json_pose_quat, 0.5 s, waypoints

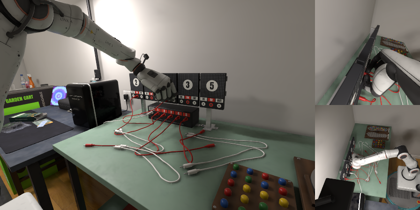R 745 20 900, 40 -1 -92, -2 -100 0, 0, tips 24 52 155, 26 80 158, 9 64 89, -14 61 80, -32 59 72. Base. Camera 124 -385 1097, 77 58 -28, 59 -81 -6
{"arm": {"position": [0.745, 0.020, 0.900], "rotation": [0.002, 0.979, -0.012, 0.205], "gripper": 0.000, "thumb": [0.024, 0.052, 0.155], "index": [0.026, 0.080, 0.158], "middle": [0.009, 0.064, 0.089], "ring": [-0.014, 0.061, 0.080], "little": [-0.032, 0.059, 0.072]}, "base": [0.000, 0.000, 0.000]}

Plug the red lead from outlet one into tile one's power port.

{"arm": {"position": [0.737, 0.021, 0.893], "rotation": [-0.001, 0.979, -0.004, 0.204], "gripper": 0.003, "thumb": [0.023, 0.049, 0.155], "index": [0.025, 0.085, 0.157], "middle": [0.009, 0.062, 0.098], "ring": [-0.014, 0.057, 0.085], "little": [-0.030, 0.056, 0.077]}}
